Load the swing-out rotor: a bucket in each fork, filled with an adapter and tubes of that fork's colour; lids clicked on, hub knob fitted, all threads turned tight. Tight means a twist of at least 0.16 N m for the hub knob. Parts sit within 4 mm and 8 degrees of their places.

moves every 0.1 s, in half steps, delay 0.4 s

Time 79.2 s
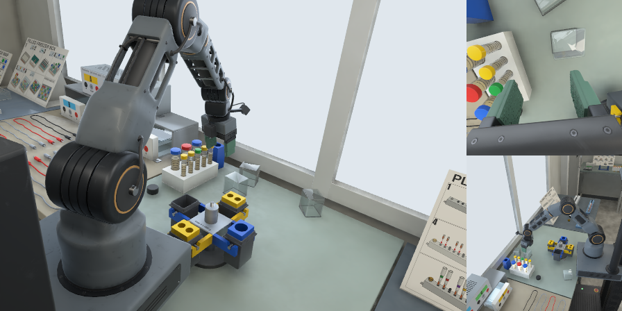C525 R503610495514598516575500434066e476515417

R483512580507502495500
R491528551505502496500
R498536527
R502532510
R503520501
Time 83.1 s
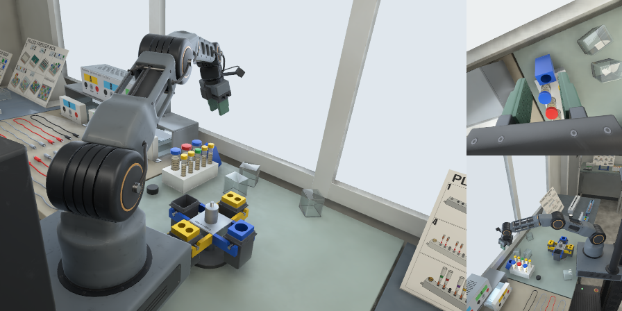C525 R499590522526595520560501420038e472527428

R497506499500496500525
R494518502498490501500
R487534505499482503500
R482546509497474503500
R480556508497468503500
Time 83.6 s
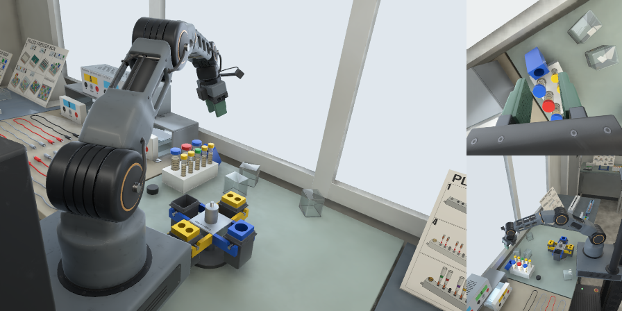C525 R499590519526595519556501417038e471526427

R480560510497466503500
R481552508497470503500
R485542506497476503500
R489526505499484503500
R494516502498490501500
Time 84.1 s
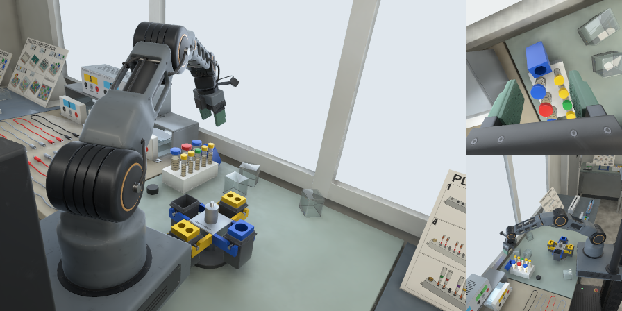C525 R495601521520595522573501431063e472530430

hold
R500502500500498500500
hold
hold
R506512509
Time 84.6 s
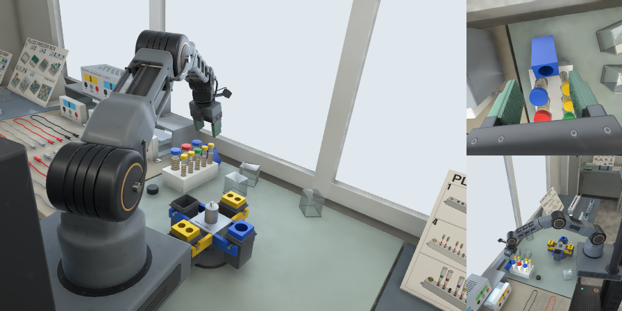C525 R492610522514596523583501444063e472533432

R511524517
R513538521
R511544517
R506548510
R502546506502502499490
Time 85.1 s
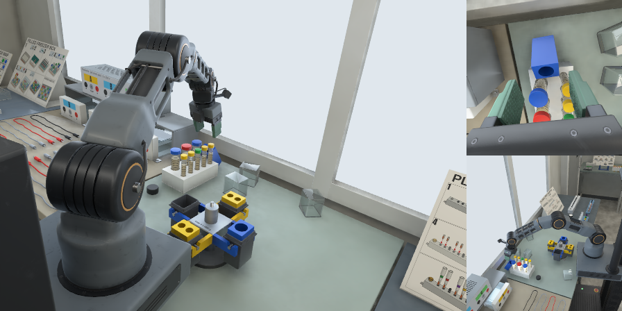C525 R492611524514596523583501445063e472536433

R500540500
R500528500500500500500
R500516500
hold
hold
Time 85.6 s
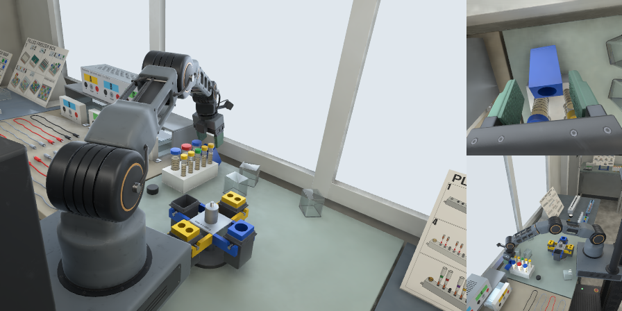C525 R494624527515596524583501444063e473545437

R499500498500500500485
hold
R500500500
hold
hold
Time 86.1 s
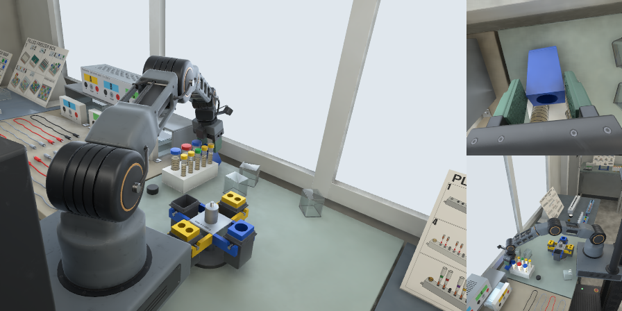C525 R494626527515596523583501444049e474546437

hold
R501488502
R504470505
R504440505
R503414503
R501392502
R501386497500498500500
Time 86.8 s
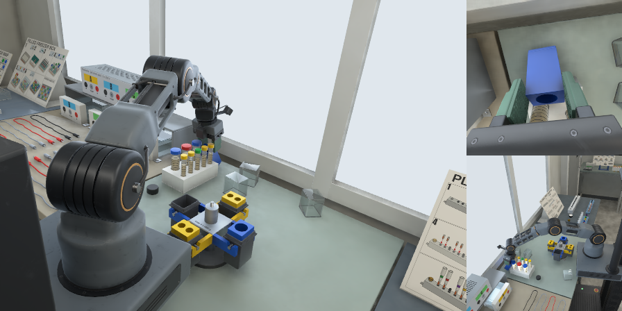C525 R494623527515596523583501444048e474545437

R499400481496490502500
R496422458493480503500
R493446429487464505500
R489464405483452507500
R488484382479442506500
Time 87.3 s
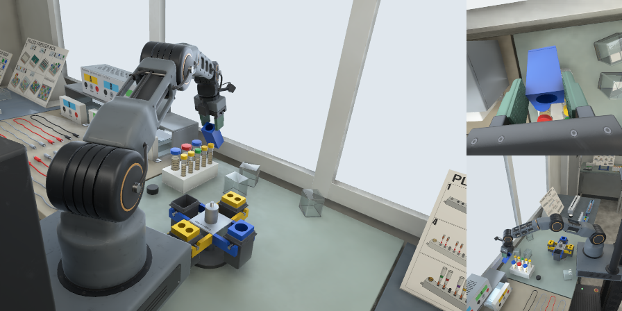C525 R495598526513596523585501447048e473534432

R488498369474436506500
R488506365473434502500
R491510366474434500500
R492514363472432496500
R492514365474434493500
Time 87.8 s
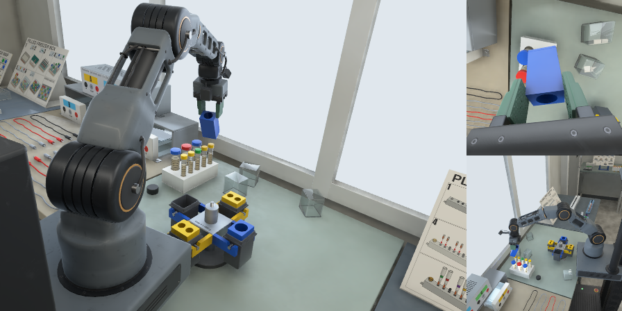C525 R492589504502599513598500483048e473514416

R493514371475436491500
R495514381478440489500
R496512396482448488500
R497510413485456489500
R498508432489464489500
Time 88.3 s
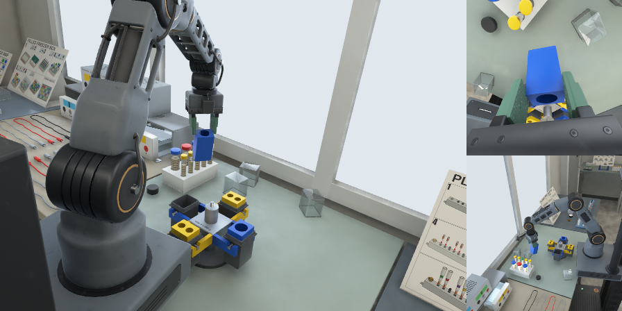C525 R490592466506599490589500546048e469501399

R500506446493472492500
R500504463496480495500
R500502478497488497500
R498502490
hold
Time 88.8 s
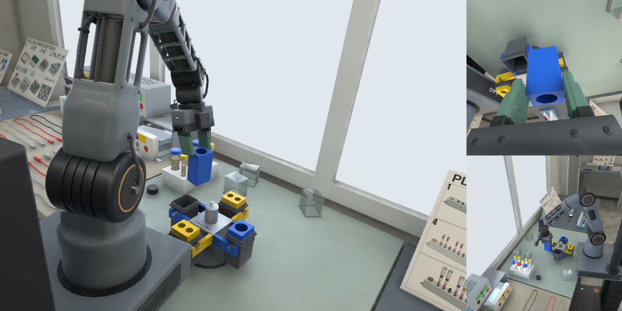C525 R489595446520597483566499575048e464495386

R500500500
hold
R499500498
R494500490
R485500480
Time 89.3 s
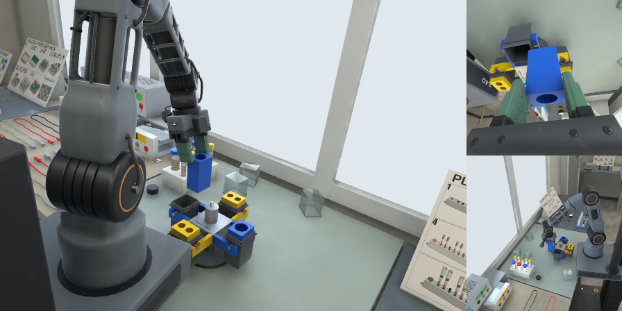C525 R489595441523596483561500579048e464495384

R475500465499500498500
R469502456
R473510461
R483516474
R491522489
R496528495
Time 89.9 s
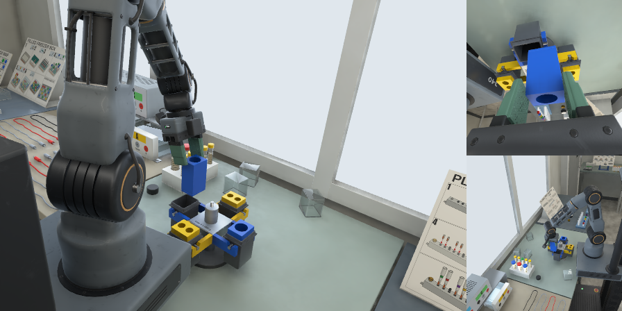C525 R484595435524596483561499579048e462493378

R499540498
R500548500
R500556500
R500558500
R500550500
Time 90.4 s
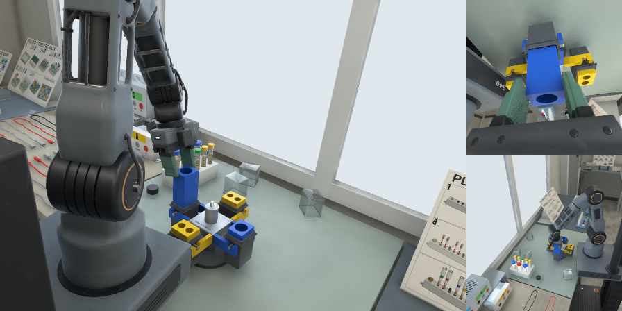C525 R482602431524596483561499579048e462494380

R500538500
R500526500
R500518500
R500510500
hold
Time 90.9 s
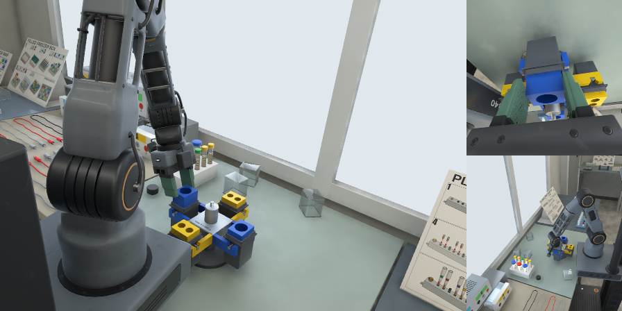C525 R482617431523596483561499579048e464498393

hold
hold
hold
R500500500500500500511
hold
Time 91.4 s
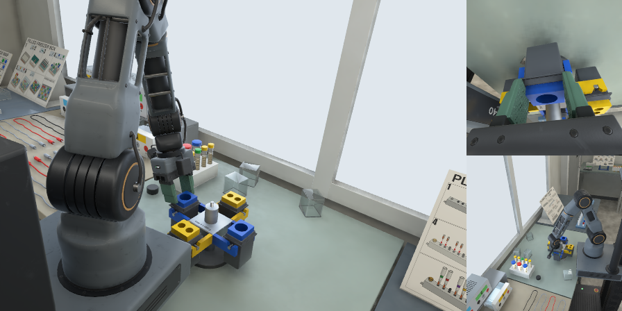C525 R482619431523596483561499579048e464499395

hold
hold
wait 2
R500492500
R500480500
R501464502500502500500
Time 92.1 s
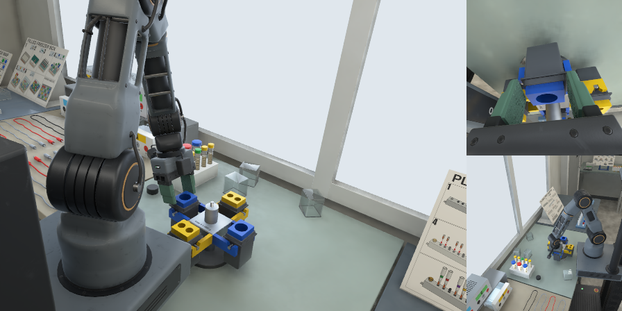C525 R482619431523596483561499579059e464499395

R499450507501504502500
R496454521501514502487
R490476539502528504500
R484494562505544507500
R479502582509556507500
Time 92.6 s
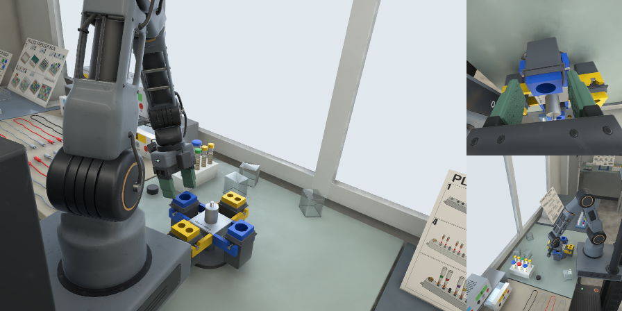C525 R482612432523596483562499578059e463496389

R478504593511566506500
R476504600511570506500
R475504603513572505500
R474504606514572503500
R476504605515572500500
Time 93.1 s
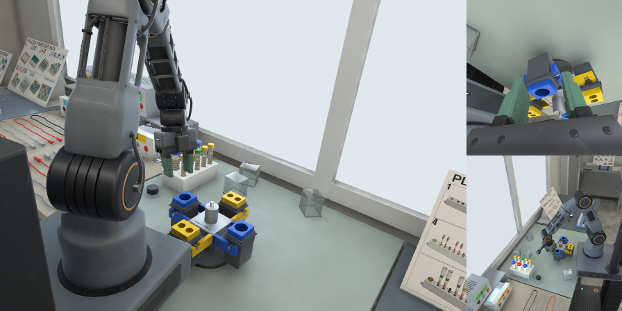C525 R477609452508598482592500540046e464500398

R478504604514572498500
R479504597514566498500
R482504587514560497500
R484502573511550495500
R489500558509540496500
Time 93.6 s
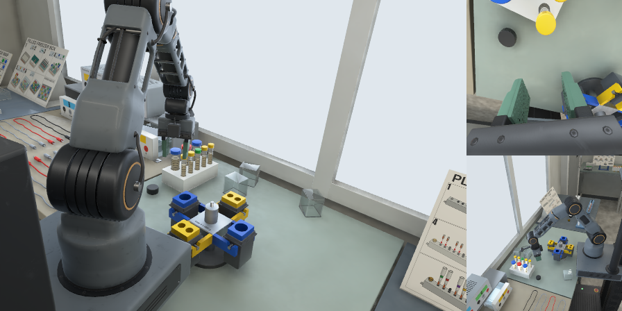C525 R471610476498600491598500482046e465509413

R493500542506528498500
R496502528504518498500
R497500514504510498500
hold
hold
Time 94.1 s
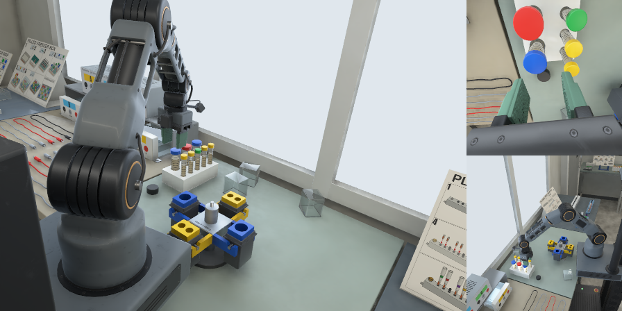C525 R467610495499600500581501442046e464517421

R500500500
hold
R501506502
R505518507
R507530508
R507540506
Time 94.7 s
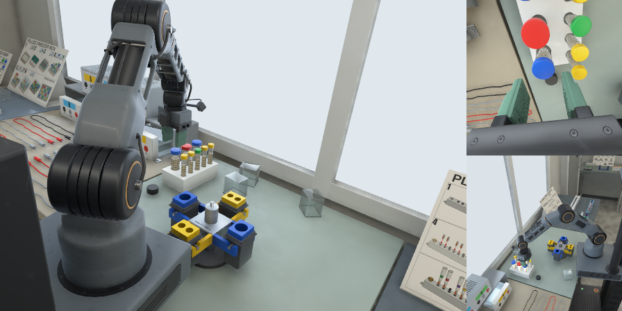C525 R467611496500600501579501439046e463518422

R503540503500500500492
R501532502
R501518502
R500508500
hold
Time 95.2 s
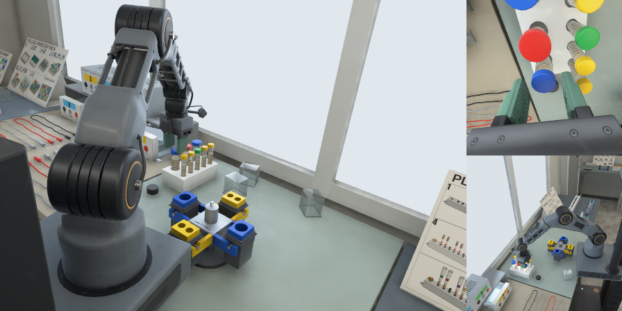C525 R468618497500600501579501439046e464522426

hold
R500498500500500500485
hold
hold
hold
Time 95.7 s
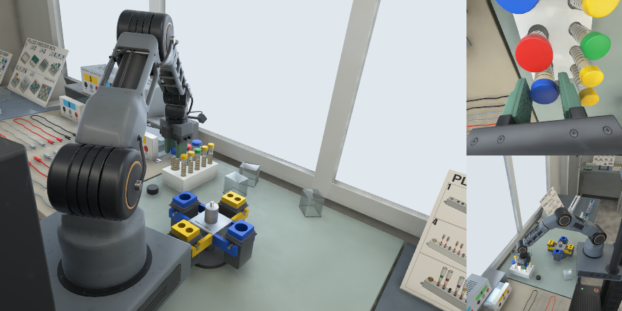C525 R468621497500600501579501439038e464523427

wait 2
R500486500
R500466500
R502434499
R502406499
R501386497
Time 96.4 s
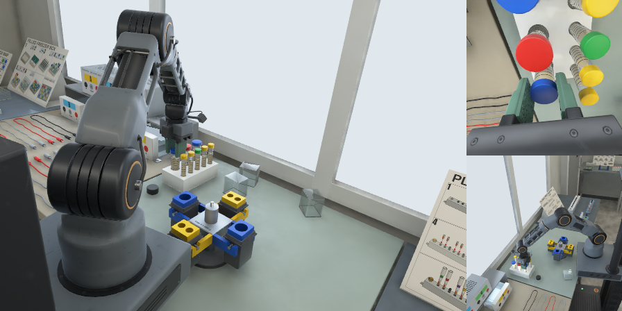C525 R468620498500600501579501439032e464523426

R504380490
R515396464
R530422436
R546454406
R554478387
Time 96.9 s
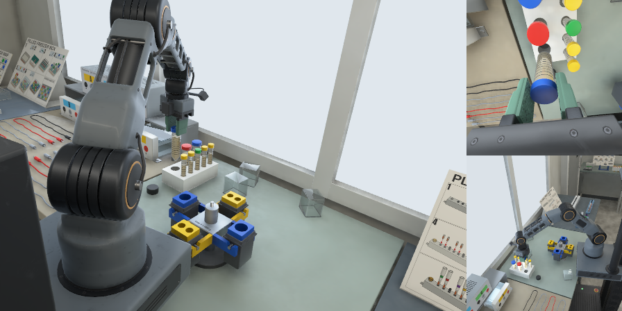C525 R468595497500600501580501439032e464513417

R558490377
R559490374
R559490374
R559492374
R557492375497500499500
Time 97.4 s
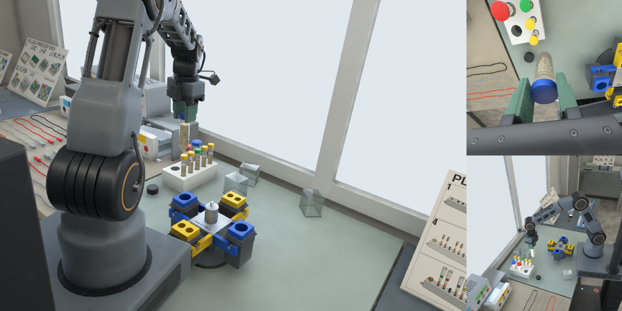C525 R480583472499600502579501439032e466499395

R557492375
R558492377
R558492377
R555494385
R548502396
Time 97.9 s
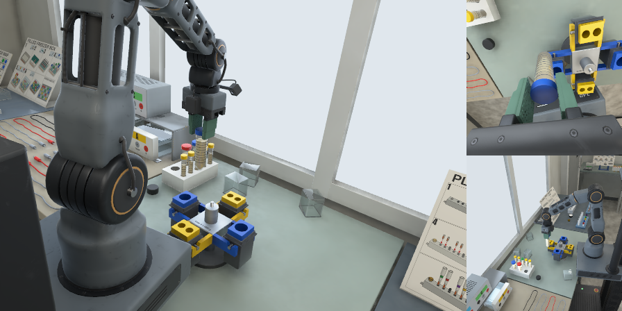C525 R497580437500600501579501439032e462492370

R538518420
R530534440
R518534465
R510526481
R503514492
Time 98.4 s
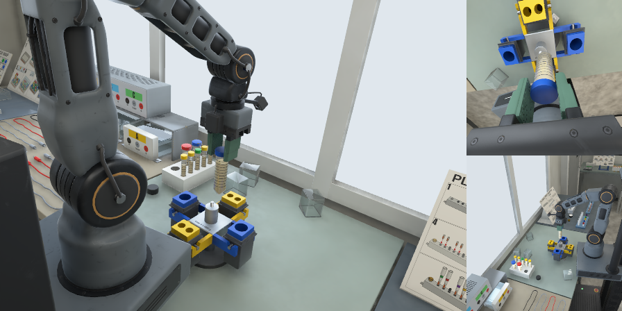C525 R509581410500600501579501439032e453492359

hold
hold
R511502495
R524502490
R538504487
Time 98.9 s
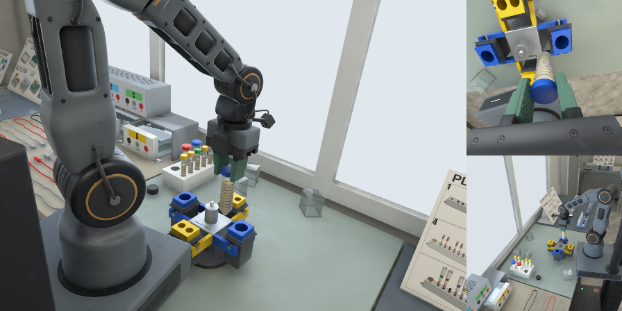C525 R511586406500600500580500439032e454492360

R545508484
R535516486
R520522492
R507526497
R502530499
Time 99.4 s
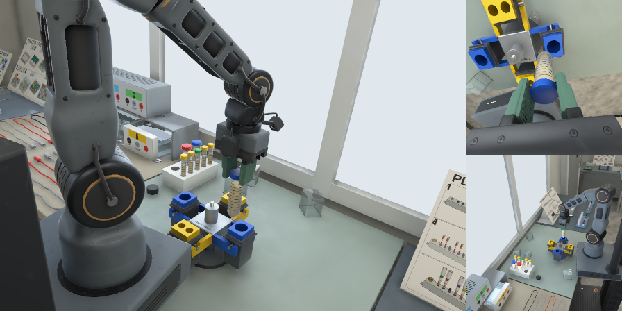C525 R518587404500600501579500439032e458492363

R500542500
R500552500502500499500
R500560500
R499560498
R499550498
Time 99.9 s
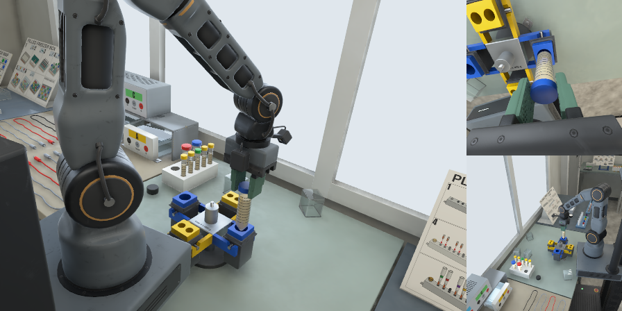C525 R521595403500600500579500439032e464492367

R500538500
R500526500
R500520500
hold
hold
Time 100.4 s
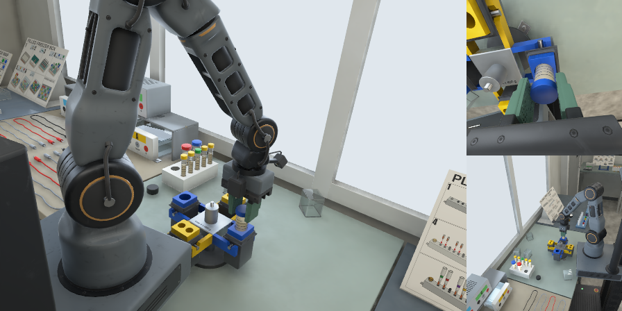C525 R521609403500600501579500439032e474494373

R500500500
hold
R500500500500500500512
hold
hold
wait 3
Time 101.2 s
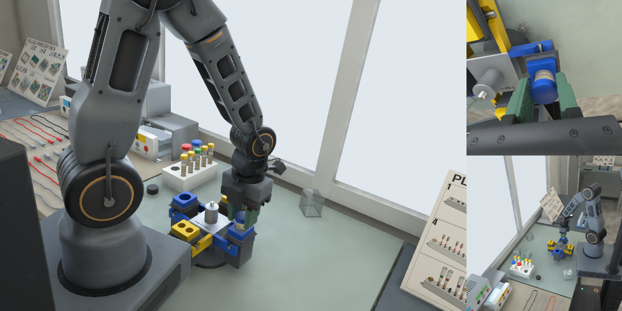C525 R521612403501600501579500439032e476495374

R500498500
R500488500
R500474500
R498458505
R497452514500500500489
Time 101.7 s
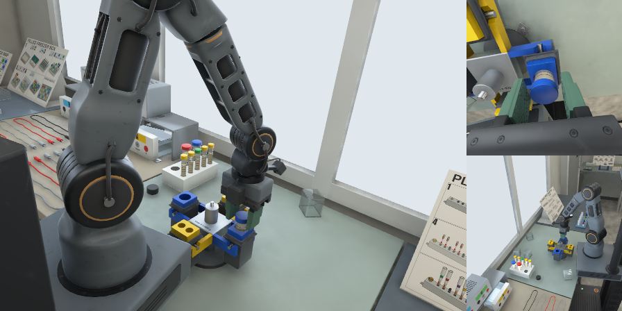C525 R521612403500600501579500439044e476495374

R492468538
R485488564
R479502593
R474508612
R470510622
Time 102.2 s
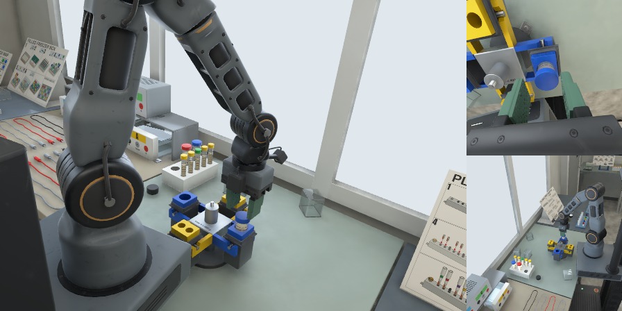C525 R520603406501600501579500439039e470493371

R469510625
R470510627
R470510627
R470510627
R471510624
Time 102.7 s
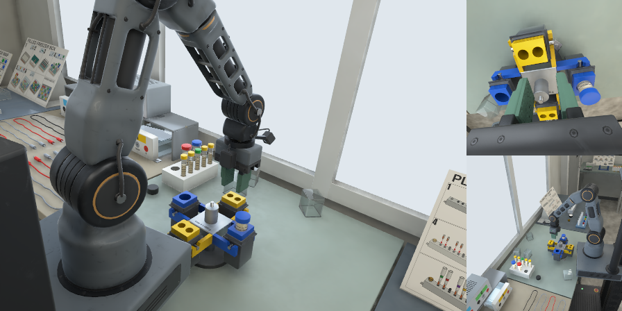C525 R513604435501600501579500439033e475496384

R471510626
R470510627
R470510627
R471510626500500500500
R473510619
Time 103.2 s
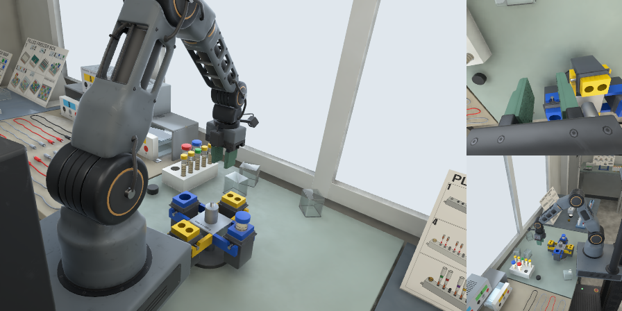C525 R506606464500600501579500439033e478506404

R474508610
R479506591
R484506571
R492506549
R495504530
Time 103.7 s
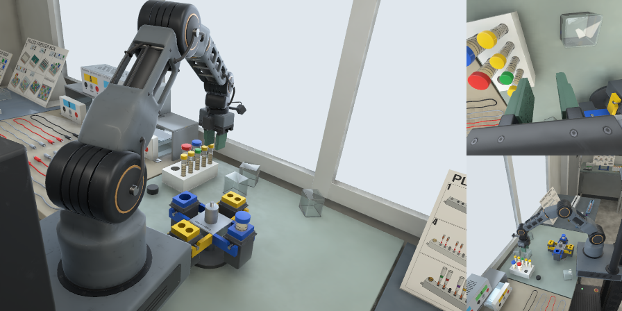C525 R498609496500600500579500439033e477523424

R497502514
hold
hold
hold
hold
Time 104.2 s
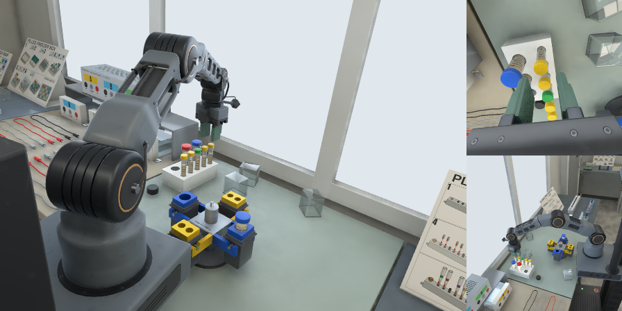C525 R494610511500600500580500439033e476534431

R503510503
R507522506
R507536508
R505542507501500502492
R502536504
R500524500500500500500
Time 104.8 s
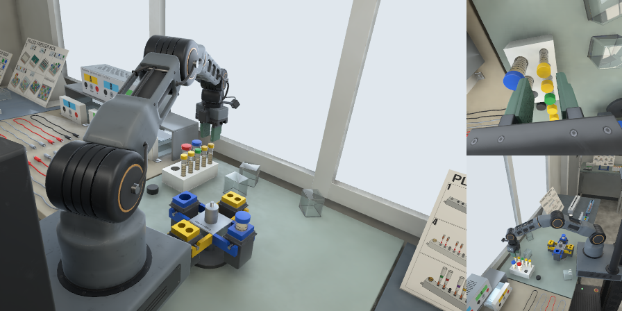C525 R495612511500600501580500439033e476536432

R500512500
hold
R500500500
R500498500500500500485
hold
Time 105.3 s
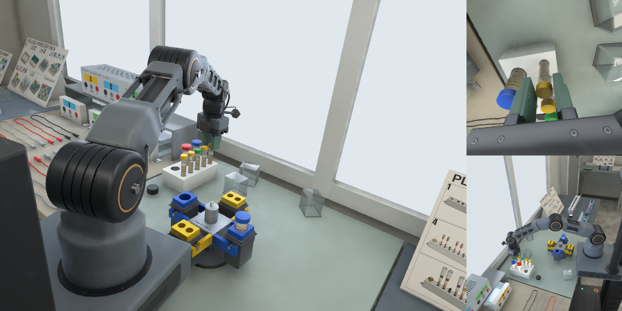C525 R495620512500600501580501439025e477540434

hold
hold
hold
hold
R500488500
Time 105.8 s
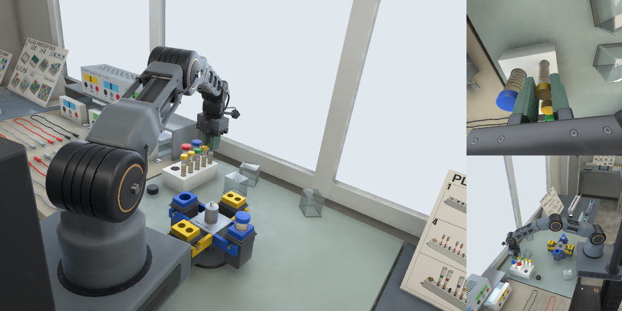C525 R495620512500600500580501439019e477540434

R500470500
R500442500
R499416498
R501394497
R501386493
R505398476
R510420451
R518452417
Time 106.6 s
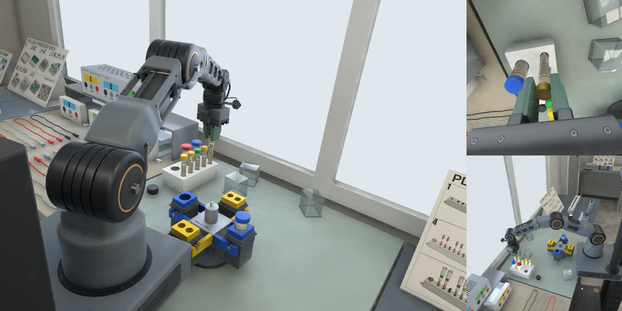C525 R495606512500600501580501439019e476533431

R523478391
R526496377
R524500374
R524502374
R526502373
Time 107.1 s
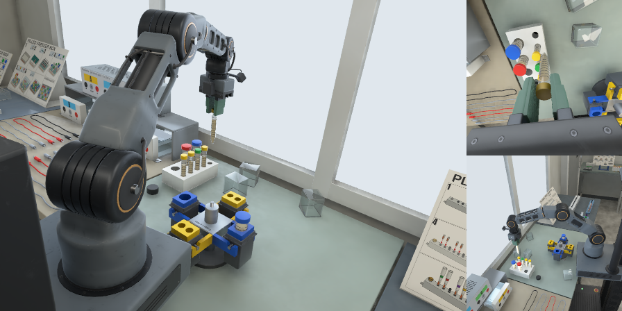C525 R498585499500600501580501439019e476514416

R528502372
R527502375
R523502381
R521500392
R519500410
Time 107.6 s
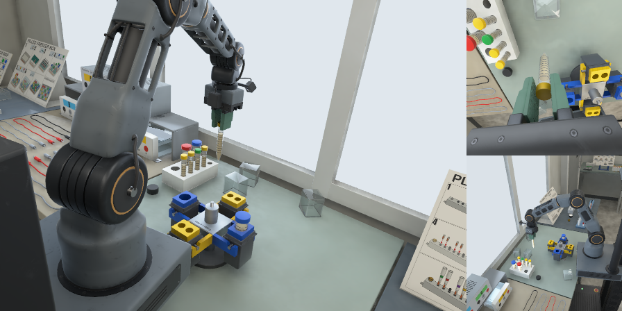C525 R506585463500600501579501439019e473499392

R517502430
R511502452
R506500472
R504500488
hold
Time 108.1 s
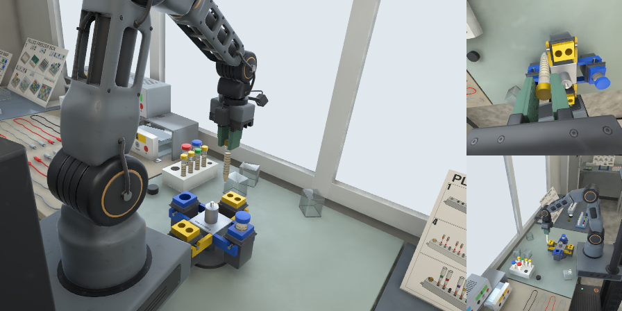C525 R511585438500600501580501439019e468493376

hold
hold
R512500497
R526504494
R534512493500498500500
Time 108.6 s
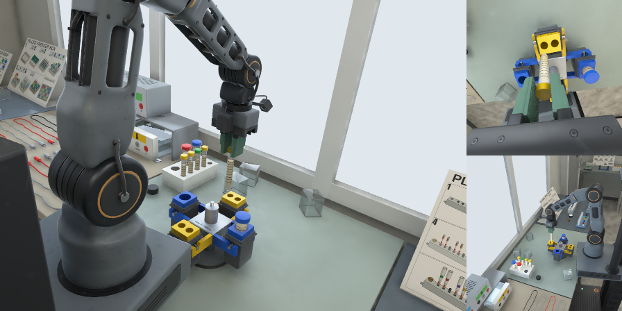C525 R512585433500600500579500439019e467493374

R529518492
R517524495
R508530499
R502540499
R500550500
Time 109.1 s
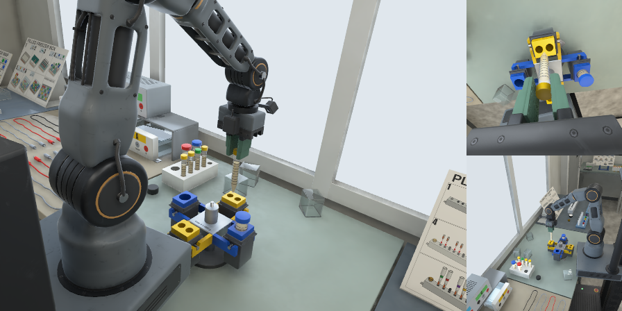C525 R518588431500600500580501440019e470494376

R500560500
R501564502
R500556500
R500544500
R500530500
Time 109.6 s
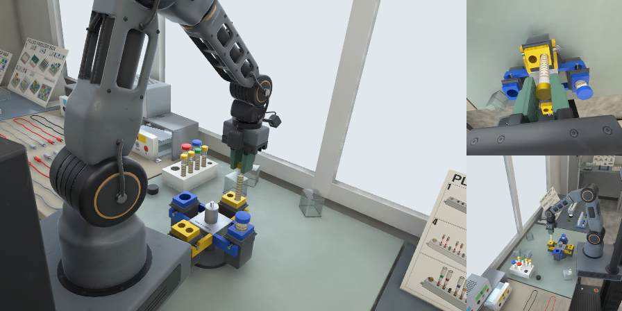C525 R519598431500600500580500440019e475496381

R500522500
R500512500
hold
hold
R500502500500500500512
